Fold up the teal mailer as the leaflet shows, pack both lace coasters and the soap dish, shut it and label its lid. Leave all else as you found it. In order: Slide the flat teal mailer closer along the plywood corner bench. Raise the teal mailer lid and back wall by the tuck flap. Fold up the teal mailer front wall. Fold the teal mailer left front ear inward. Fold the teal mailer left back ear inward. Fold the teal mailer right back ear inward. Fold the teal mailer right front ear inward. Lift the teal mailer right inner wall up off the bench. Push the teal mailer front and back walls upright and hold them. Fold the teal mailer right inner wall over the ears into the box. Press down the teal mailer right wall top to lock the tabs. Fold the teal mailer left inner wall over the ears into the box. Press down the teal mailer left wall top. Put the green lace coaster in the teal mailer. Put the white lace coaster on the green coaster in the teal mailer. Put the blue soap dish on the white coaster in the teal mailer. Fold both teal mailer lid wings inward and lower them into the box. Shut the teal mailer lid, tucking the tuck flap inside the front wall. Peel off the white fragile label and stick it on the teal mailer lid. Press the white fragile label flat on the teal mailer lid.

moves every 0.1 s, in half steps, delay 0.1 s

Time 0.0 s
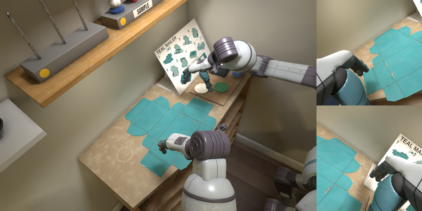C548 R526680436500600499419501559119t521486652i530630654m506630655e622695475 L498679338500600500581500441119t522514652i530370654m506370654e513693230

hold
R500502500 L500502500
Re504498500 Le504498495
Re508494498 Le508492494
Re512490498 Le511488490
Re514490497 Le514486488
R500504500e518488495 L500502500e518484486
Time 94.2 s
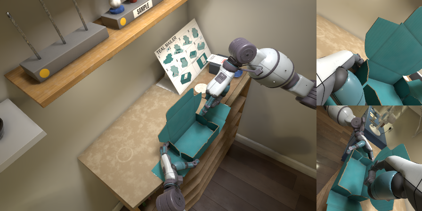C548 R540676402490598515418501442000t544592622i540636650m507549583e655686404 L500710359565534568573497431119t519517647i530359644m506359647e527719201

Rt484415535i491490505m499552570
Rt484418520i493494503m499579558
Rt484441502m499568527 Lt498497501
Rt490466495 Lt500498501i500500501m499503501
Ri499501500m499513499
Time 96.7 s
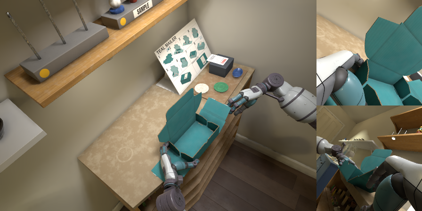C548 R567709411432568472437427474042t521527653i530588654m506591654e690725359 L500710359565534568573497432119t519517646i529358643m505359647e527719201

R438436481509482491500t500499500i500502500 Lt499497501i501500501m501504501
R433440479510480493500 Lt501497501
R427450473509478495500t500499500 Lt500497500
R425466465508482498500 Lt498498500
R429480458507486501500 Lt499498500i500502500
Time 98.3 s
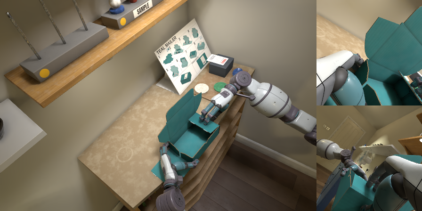C548 R534700393444574463444433451045t521526653i530592655m506590654e662720373 L500710359565534568573497432119t519517646i529358644m506359647e527719201

Lt499501497i500498498m500502499
Ri499498500 Lt503501498m500501499
Lt499498500
Ri499497500 Lt496497501m500501500
Lt496496501m500501500
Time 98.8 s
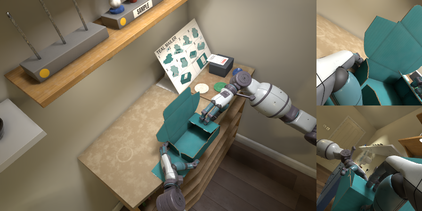C548 R534700393444574463444433451045t521526653i530592655m506590654e662720373 L500710359565534568573497432119t519518644i529356642m506359645e527719201

Lt498496501m500501500
Ri500497499 Lt500497501m501500500
Lt501497501
Lt499497501
Ri500497499 Lt501497501
Lt499497501i500501501
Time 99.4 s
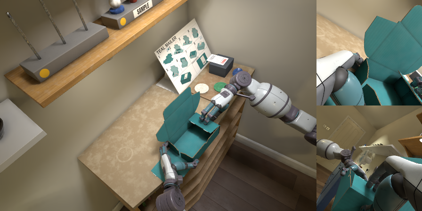C548 R534700393444574463444433451045t521526653i530591655m506590654e662720373 L500710359566534567573496431119t519516645i530355641m506357645e527719201

L500500500t501497501
L503498501t499497501m500501501
Lt501497501
Lt499497501
Ri501498500 Lt501497501i500502501
Lt499497501m500502500
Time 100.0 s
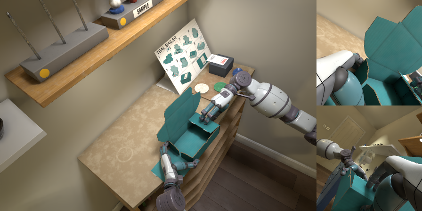C548 R534700393444574463444433451044t521526653i529590654m506590654e662720373 L500710359565534567573496431119t519516646i529355642m506357646e527719201

Ri501498501 Lt504499500i500501501
Lt499505496i501495496m499495495
Lt498506496i501492494m499493494
Ri500499500 Lt497507496i501491493m500492494
Lt501512497i500494497m500496498
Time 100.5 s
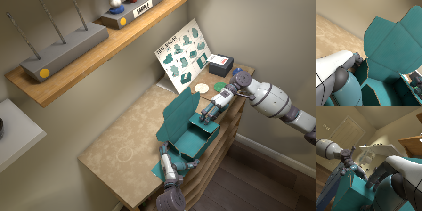C548 R534700393444574463444433451044t521526653i530589655m506590654e662720373 L500710359565534568573497431119t518519643i530350638m505352641e527719201

Lt505513497i500499500
Lt506512497i499502502m500500501
Ri499499499 Li500503503
Ri499500499 Li500503503
hold
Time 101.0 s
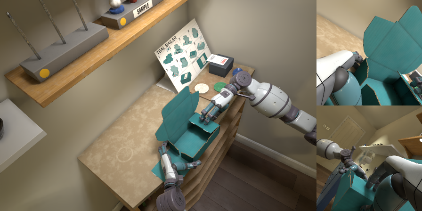C548 R534700393444574463444433451044t521526653i530589655m506590654e662720373 L500710359565534568573497431119t521528642i530348638m506349640e527719201

Lt500505498
Lt500505498
R499500503496500505500
R498498510485500515500 Lt500503498
R501498515476500524500 Lt500502499
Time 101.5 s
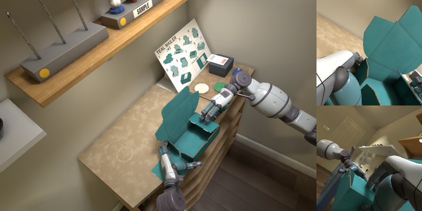C548 R534699394442571461446430453044t521526653i529590654m506590654e661721371 L500710359565534568573497431119t522534640i530350639m506349640e527719201

R505496513475500526500i501500500
R505496506481500524500
hold
R500500500i500500501
R500500500500500500500 L500500500
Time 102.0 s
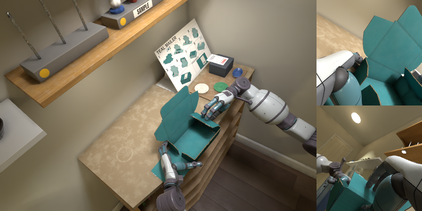C548 R534698395431553451460415466044t521526653i530590654m506590654e658725364 L500710359565534568573497432119t521536639i530349639m506349640e527719201

hold
R500500500 Lt500497501m500503502
Li500502501m500501500
Lt500495503i500504502m500501500
hold
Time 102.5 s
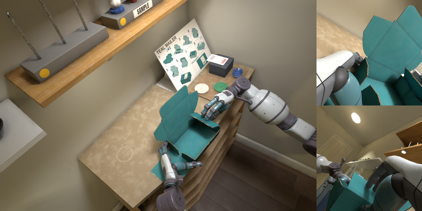C548 R534698396431553451460415466044t521526653i530590655m506590654e659725364 L500710359565534568573496431119t521534639i530350639m506351641e527719201

Ri500500499 Lt500497502
hold
hold
hold
R496506497507500492500t500501500m500499500 Lt500499501
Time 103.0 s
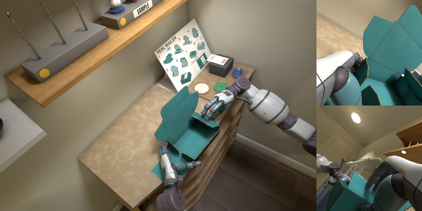C548 R534698396431553451460415466045t521526653i530590654m506590654e659725364 L500710359565534568573497432119t522531642i530352641m506351641e527719201

R495512494514500484500t500505500i500496500m500495500
R498512496513500486500i500493500
R502514499505500493500t500499500i500494500m500495500 Lt500499500i500502501m500501501
R504512503498500501500i500499500m500499500
R505512504494500505500t501505499i500498499m500498499 Lt500499500i500502502
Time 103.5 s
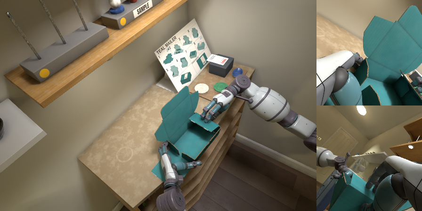C548 R534700395436562455453422460038t521528653i530587655m506587655e661723367 L500710359565534568573497432119t522530642i530352641m506351641e527719201

R502514504494500505500 Lt500498501i500503502m500501501
R500516500498500501500 Lt500497502m500501501
R496512497510500488500 Lt500496502i500504502m500502501
R493508495520500478500t500501500i500497500 Lt500495502i500505502m500502501
R492508493525498474500t500499500 Lt500497501i500504502
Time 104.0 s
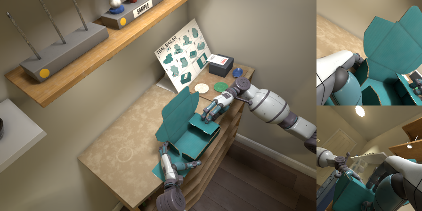C548 R534703395437565456451424458033t522534652i530587654m506587654e662722369 L500710359565534568573497432119t521528643i530354642m506353642e527719201

R491510491526498473500 Li500502502
R491512491526498473500 Lt500501499i500501501
R492516493526498473500i500499500 Li500501501m500500501
R492516493526498473500t500501500 Lt500503499i500501501
R492514493526498473500 Lm500499500
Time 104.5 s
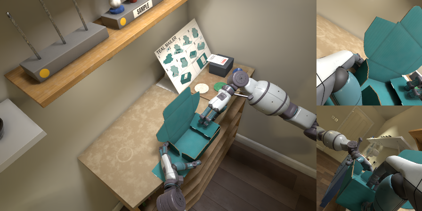C548 R533706394457586474436450441033t521533652i530586654m506586654e662714381 L500710359565534568573497432119t521527643i530355643m506354643e527719201

R493514495526498473500t500503500i500497500m500498500 Lt500502499
R494516492527498474500t501504500m500497500 Lt500503498i500499499m500498499
R495516494527500474500t501505500i500496499 Li500498499
R495514494524500476500t501506499i500496499m500496500 Li500498498
R495508496515498485500t501507499i500495499m500496500 Li500499499
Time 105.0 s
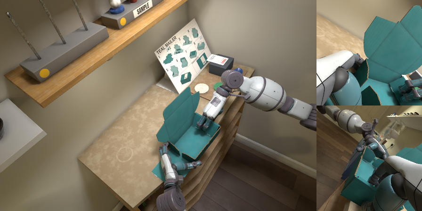C548 R532710393480598497429483432028t522535652i530583654m506584654e657705389 L500710359565534568573497432119t521531641i530353642m506352643e527719201

Rt501508498m500496499
Rt501508498i500496499m500496499
Rt500509498i500495499m500496499 Li500501501
Ri500495499m500496499
hold
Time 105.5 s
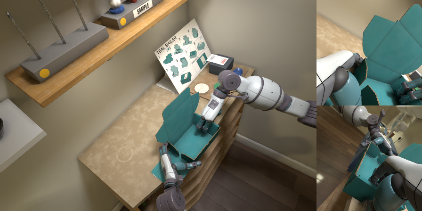C548 R532711393484599501429489431020t522540651i530580653m506580654e656705390 L500710359565534568573497432119t521531641i530352641m506352643e527719201

R499504498504500495500t501510498i500494499m500496499
R499504498507500492500t501511497i500493499m500495499
R501502502503500496500t501512497m500494499
R505502504497500504500t501514496i499492498 Lt501500500
R505500506494500505500t501516495i499491497m501493498 Li500501501
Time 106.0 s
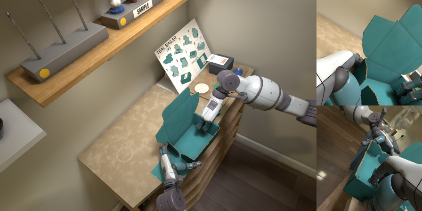C548 R532711393486599504429493430019t522540652i530578654m505579654e656704391 L500710359565534568573497432119t521532641i530352642m506352643e527719201

R505500506494500505500t501517495i499490497
R502498504494500505500i500489497m501492497
Rt502517495m500492497 Li500501500
R500498500499500503500t501512497i500492498m500493498
Ri500494498m500495498
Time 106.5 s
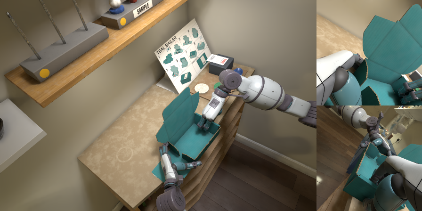C548 R533710393482598499429487431013t522543651i530576653m506577654e657705390 L500710359565534568573497432119t521531641i530353642m506352643e527719201

hold
Rt500512496i500493498m500494498
hold
hold
Lt500501500
hold
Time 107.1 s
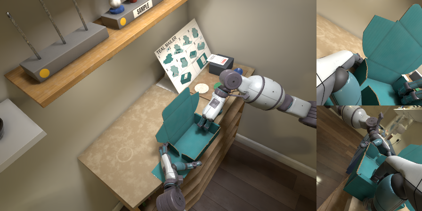C548 R533710393482598499429486431012t522543652i530575653m505577654e658705390 L500710359565534568573497432119t521531641i530353642m506352643e527719201

R499498498 Li501500500
hold
hold
Lt501499500
hold
Li499500500
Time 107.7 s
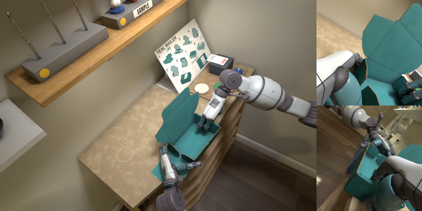C548 R533710393482598499429486431012t522543651i530575653m505576654e657705390 L500710359565534568573496431119t522531641i530353642m506352643e527719201

R497500499496500505500
R496500497490500507500
R499502498489500510500t500513496m501494497
R502502499491500509500t501515495i500493498m501493497
R502502499494500505500t501517494i500492497m501492497 Lt500501500
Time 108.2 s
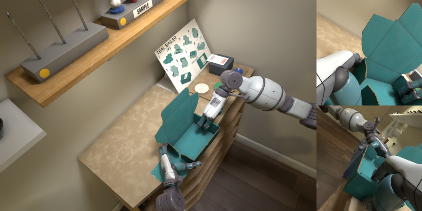C548 R533710393476597493430477432010t521544651i530574653m506576654e659707387 L500710359565534568573497431119t522531641i529352642m506352643e527719201

Rt501518494i500491497
Ri499491497m500492497 Li501501501
hold
Rt502517494m500493497 Li501502501
Ri500493498
R498500496502500499500
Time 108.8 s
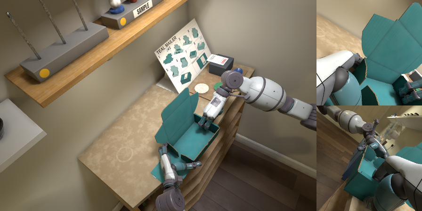C548 R533710393475596492431476432005t521546651i529571652m506573653e659708387 L500710359565534567573497431119t521532641i530352642m506352643e527719201

R494500497508498489500
R491498496513498477500
R491500496517498476500t502518494
R495504496517500480500 Lt502499499i500502501
R498504496511500487500t502519493i500493498m500493498
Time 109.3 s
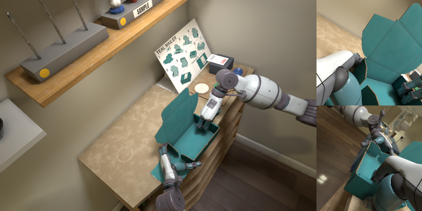C548 R532711393491600503429496430005t521546651i529570653m506572652e653702392 L500710359565534568573496431119t521531642i530353642m506352643e527719201

R499502498504500495500 Lt502500499
Lt501504498
Lt500506497
Lt500506497
Rt501515495i500495498m501495498
R499504498502500499500t500505498i500498499m500498499 Lt500507497i500502502
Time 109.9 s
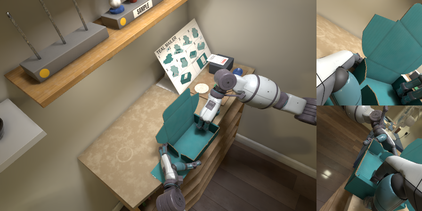C548 R532711393492600505429498429004t521546651i530570653m506571653e652701393 L500710359565534568573497432119t522528642i530353642m506352643e527719201

R499506498503500496500t500499500i500501500m500501500
R499506498 Lt500506497
R499506498i500501500m500501500
Rt501500500i500502500m500501500 Lt501501499i500502501
R500502500t500499499i500503500m500503500 Lt501499500
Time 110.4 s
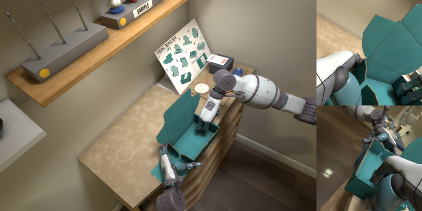C548 R532711393494600506429500429009t521543652i530571653m506572653e652701393 L500710359565534568573497432119t521537638i530353643m506352643e527719201

R500500500t501493500i500508501m500508501 Lt501498501
Rt501487500i500512501m500511501
Rt501486501i500510501m500510501 Lt501497502i500501500
R500498500t500492501 Lt501497501
Rt500498501i500503501
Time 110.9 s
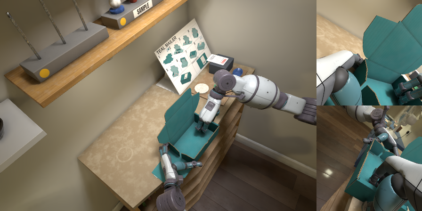C548 R532712393494600506429500429034t522530652i530584654m506584654e652701393 L500710359565534568573497431119t521535639i530354643m506352643e527719201

Rt500502501 Lt500498500i500499499
R498496501 Lt499499500
R497466504499498498500e483490507 Lt499501499
R497432508496496497500e470476516 Lt499503498
R498418510496496497500 Lt500501501
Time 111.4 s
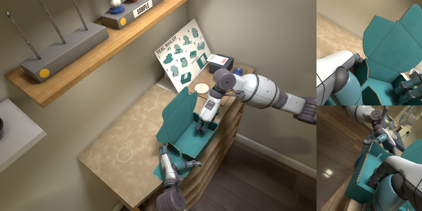C548 R532706393494600505430500428035t522530654i530586655m506585654e648698394 L500710359565534568573497431119t521534638i530353642m506352643e527719201

R503426514498496496500 Lt500499502
R513456525
R521486532 Lt500499501
R518512522499500498500 Lt501498501
R506522508
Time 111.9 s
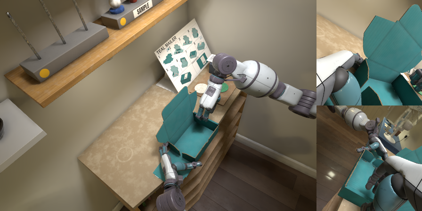C548 R535694399496600504432500427035t522530654i530586655m506585654e647693399 L500710359565534568573497431119t521533641i530353642m506352643e527719201

R499522498
hold
R500502500
hold
R500502500
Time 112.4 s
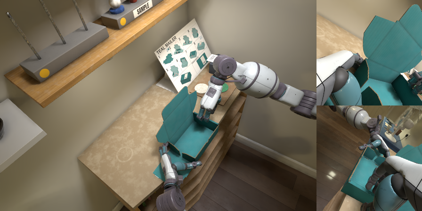C548 R535697399496600504432500427035t522530654i530586655m506585654e648694398 L500710359565534568573497431119t522531641i530353642m506352643e527719201

R501508502
R501516502 L501500502
R501520502m500501501
R501518502
R501510502
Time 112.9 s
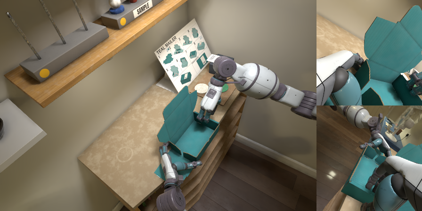C548 R535700399496600504432500427035t522530654i530586655m506586654e649695397 L500710359565534568573497431119t522531641i530353642m506352643e527719201

R500504500m500499500
hold
hold
R498472501500496500500
R496450505500492500500
R503458514
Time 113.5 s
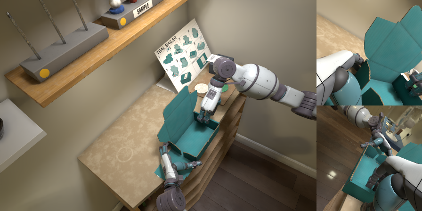C548 R535697400496600504433500426035t522530654i530586655m506586655e647693399 L500710359565534568573497431119t522531641i530353642m506352643e527719202

R514488522
R514508518
R506520508
R501524502
R500528500
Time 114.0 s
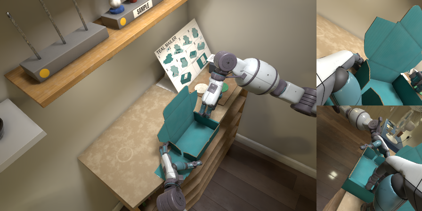C548 R537695403496600503434500424035t522530654i530585654m506586655e649692399 L500710359565534568573497431119t522531641i530353642m506352643e527719201

R501536502
R502542504
R502542504i501505502
Ri501507503m500501500
R500538504504498495500i501509503m500502500
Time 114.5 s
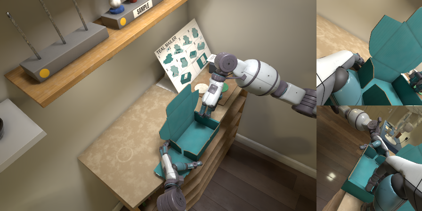C548 R537696403494600502434497425031t522530654i529580652m506584654e649693399 L501710359565534568573497431119t522531641i530353642m506352643e527719201

Ri501510504
R502538504i501512504m500502501
R502534504t500499500i501514504m500502501 Lt500503498i500497498m500498498
R503512505t500495499i502520503m500505500 Lt500506495i500494495m500495495
R502490504t500492500i502522502m500507500 L497502504m500495496
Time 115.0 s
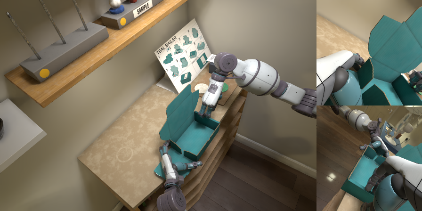C548 R537696403494600501435497424035t522530654i529584654m506587655e649693399 L501710359565534568573497431119t521532641i530352641m506351642e527719201

R491480487512504498500t500489500i502525501m500510500
R482480469520506499500t500491500i500508499m500508500 L497496495
R478504462519506501500i499496499 L484492474
R478530466514506502500i499491499 L468490456
R486554478509502500500 L461490448
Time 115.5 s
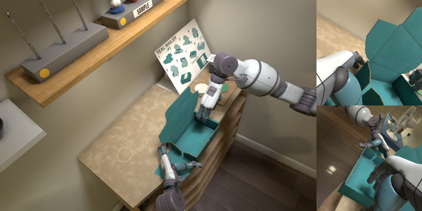C548 R533695398496599513432507427062t522518653i531603655m506598655e647693399 L498709356565534568573497432119t522537636i530347637m505347638e526717197

R493566490 L461490448498502501500
R497566495 L464488449498508510500
R498556496 L466484452498516517500
R499546498 L472488460496522522500
R499536498 L480490470495526525500
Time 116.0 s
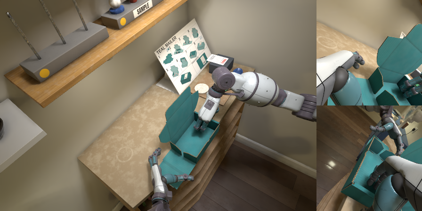C548 R531711395496599516431509428060t522518653i530599655m506598655e650698395 L488706342567542562567502426119t522537636i530347637m505347638e520709189

R500524500 L483492477496526527500
R502524504 L484494479496526527500
Ri500502501 L484494479493526526500
L484492479494524528500
Ri501503501 L486494478497524529500
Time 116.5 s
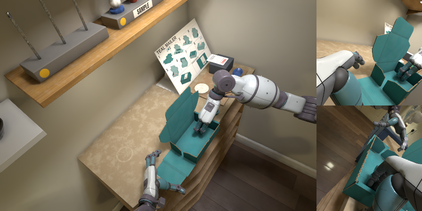C548 R531712395494599514431506428059t522518653i529597654m506598655e651699394 L484704334566561543546513412119t522537636i530347637m505347638e511702190

Ri501503501 L489498474499524528500
L491500471501522529500
Ri501504501 L495502469504520529500
L499508464509516529500
L505514461513512529500
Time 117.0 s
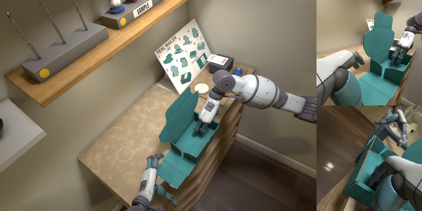C548 R531712395494599514431506428059t522518653i529597654m506598655e651699394 L482704325553578532522525405119t522537636i530347637m505347638e509697185

Ri501504501 L512524458518506527500
Ri501505502 L517528455525504525500
L520530456528502524500
L521532458529500521500
Ri502506501 L521534458526500520500
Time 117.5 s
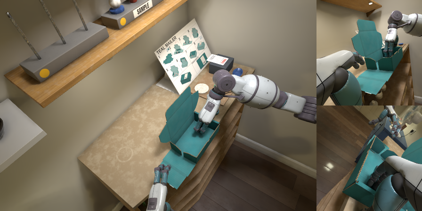C548 R531712395494599514431506428059t522518653i529597655m506598655e651699394 L486710313534581548508548413119t522537636i530347637m505347638e527705171

L520534456527500522500
L518534457527500522500
L521536458529500521500
Ri501506500 L521536458529500521500
Ri501507500 L518534461526500520500
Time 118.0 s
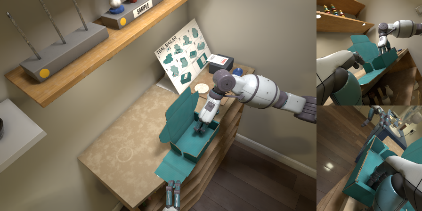C548 R531712395493599514431506428060t522518653i530597655m506598655e651699394 L491718301517570569496571430119t522537636i530347637m505347638e557718167

L509520479515500512500
L503508496
L497504504
hold
hold
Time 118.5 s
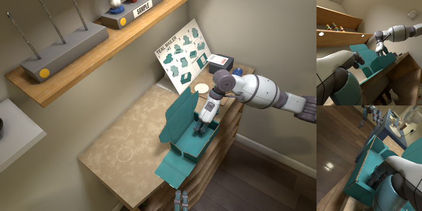C548 R531712395494599514431506428060t522518653i530598654m506598655e651699394 L493722297511564576490577437119t522537636i530347637m505347638e564721168

hold
L497502504
Ri501507501
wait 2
Lt500500501i500501502
Ri502507501 Lt500495505i500506507m500503503
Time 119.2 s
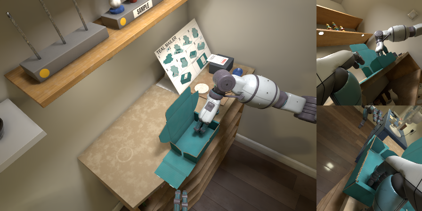C548 R531712395494599514431506428060t522518653i530598654m506598655e651699394 L493722297511564576490577436119t522537637i530347637m505347638e564721169

Lt501488510i500512511m500509508
Lt499481512i500519513m500516512
Ri501508501 Lt500481511i500522512m500520513
Lt501487506i500513506
hold
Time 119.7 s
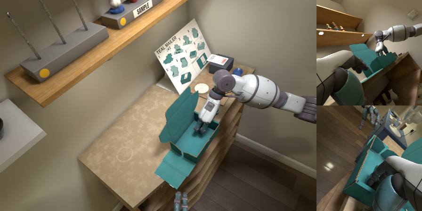C548 R531712395494599514431506428060t522518653i530598654m506598655e651699394 L493722297511564576490577436119t522516651i530370653m506367653e564721169

Lt500498501
hold
hold
hold
L498538513504502498500t500498500i500506501m500502500
L498574522508504498500t500495501i500510501m500506500
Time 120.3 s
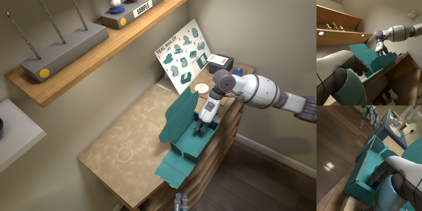C548 R531712395494599514431506428060t522518653i530598654m506598655e651699394 L493722297511564576490577437119t522514652i530370653m506370654e564723170

L498586526510506497500t500492501i500512501m500509500
L496580527510504497500t500490501i500511500m500510500
L494556539506504499500t500489500i500510500m500511500
L489528553502504499500t500489500i500511500m500511500
L486506559500504500500t499489500i500511500m500511500
